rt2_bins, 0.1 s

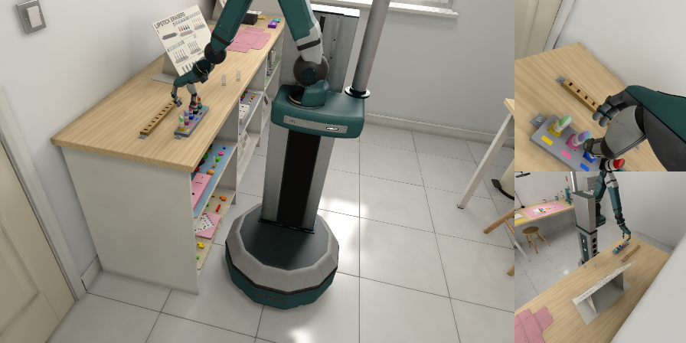R 67 -443 901, 1 -1 -100, -3 -100 1, 32, tips 15 23 125, 24 71 125, 7 70 125. Base. Camera 1166 61 1526, -77 -15 -62, -23 97 6

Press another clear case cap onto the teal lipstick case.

0 128 128 128 128 128 128 169 128 128 128 128 128 128 128 128 128 122 128 128
